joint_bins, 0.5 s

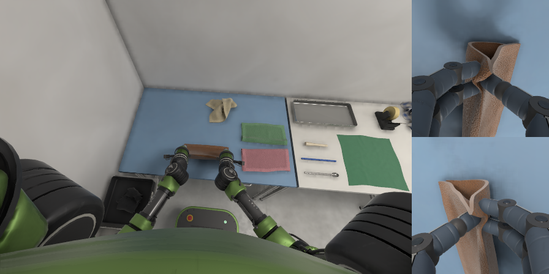R joints -40 -17 97 -59 -43 -106, 426 -58 864, 38 0 -93, -93 3 -38, 0, tips 0 -8 143, 12 7 144, -12 7 145. L joints -22 -24 102 -53 -29 -118, 426 148 864, 38 1 -92, 92 6 38, 0, tips 0 9 143, 12 -8 145, -12 -6 146. Torso joints 767. Base. Head 6 63. Camera 94 7 1752, 45 5 -89, 10 -99 0

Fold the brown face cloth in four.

97 120 111 78 107 194 0 128 128 128 128 128 128 128 128 128 103 116 111 37 114 232 0 128 128 128 128 128 128 128 128 128 128 128 128 128 128 128
